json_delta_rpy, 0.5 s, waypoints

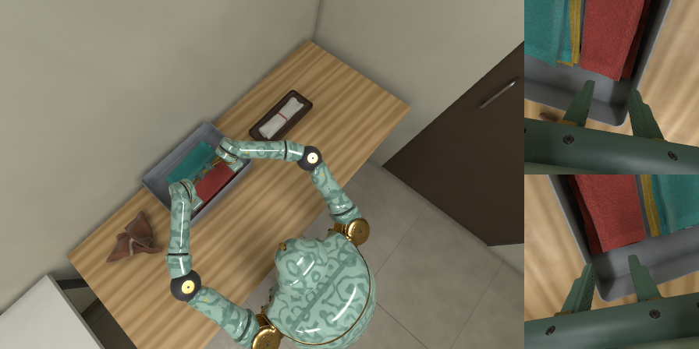R 699 -112 147, 18 1 -98, 98 -3 18, 42. L 696 97 150, 17 -1 -99, -99 -3 -17, 42. Base. Camera 299 68 1180, 25 -22 -94, -72 -69 -2

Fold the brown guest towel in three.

{"right": {"position": {"x": -0.2, "y": 0.3, "z": -0.1}, "rotation": {"roll": 0.0, "pitch": 0.1, "yaw": 0.0}}, "left": {"position": {"x": -0.2, "y": 0.0, "z": -0.1}, "rotation": {"roll": 0.0, "pitch": 0.1, "yaw": 0.0}}, "base": {"forward": 1.0, "left": 25.8, "turn_left": 0.0}}
